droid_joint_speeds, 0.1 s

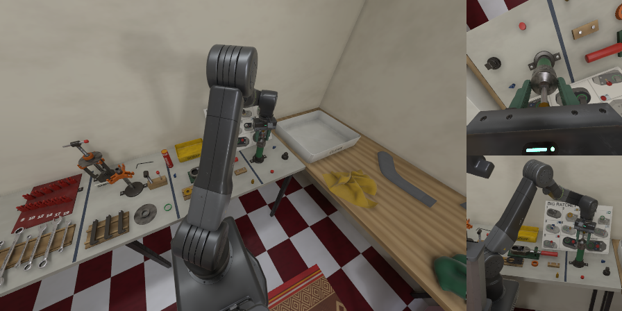R joints 40 45 70 0 64 -27, 473 -416 167, 0 0 -100, 23 97 0, 48. Torso joints 474. Camera -78 -31 719, 64 -25 -72, -36 -93 0

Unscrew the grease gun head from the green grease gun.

[0.01, 0.00, -0.01, 0.00, 0.00, -2.09, 0.67, 0.000]
